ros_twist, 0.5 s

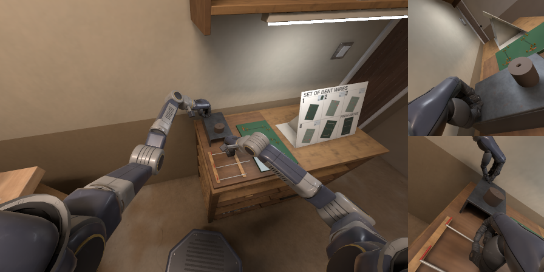R 509 -66 47, -3 12 -99, 95 31 1, 0, tips 18 38 106, 19 52 108, 6 44 68, -10 40 61, -21 39 55. L 719 53 99, 19 -24 -95, -55 78 -31, 0, tips 15 -44 120, 23 -54 126, 3 -48 123, -12 -51 122, -27 -53 109. Base. Camera 110 7 623, 65 7 -75, 10 -99 0

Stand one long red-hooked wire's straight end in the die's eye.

right_twist: {linear: {x: 0.035, y: 0.015, z: 0.162}, angular: {x: 0.77, y: 0.09, z: -0.28}}
right_gripper: {position: 0.000}
right_thumb: {thumb_x: 0.002, thumb_y: 0.001, thumb_z: 0.000}
right_index: {index_x: 0.000, index_y: 0.000, index_z: 0.000}
right_middle: {middle_x: 0.000, middle_y: 0.002, middle_z: -0.009}
right_ring: {ring_x: 0.000, ring_y: 0.002, ring_z: -0.008}
right_little: {little_x: 0.000, little_y: 0.004, little_z: -0.008}
left_twist: {linear: {x: -0.005, y: 0.001, z: -0.013}, angular: {x: 0.01, y: 0.02, z: 0.00}}
left_gripper: {position: 0.000}
left_thumb: {thumb_x: 0.001, thumb_y: -0.016, thumb_z: -0.002}
left_index: {index_x: -0.003, index_y: 0.009, index_z: -0.002}
left_middle: {middle_x: 0.002, middle_y: 0.002, middle_z: -0.001}
left_ring: {ring_x: 0.000, ring_y: 0.000, ring_z: 0.000}
left_little: {little_x: 0.000, little_y: 0.000, little_z: 0.000}
cmd_vel: {linear: {x: 0.000, y: 0.000}, angular: {z: 0.000}}
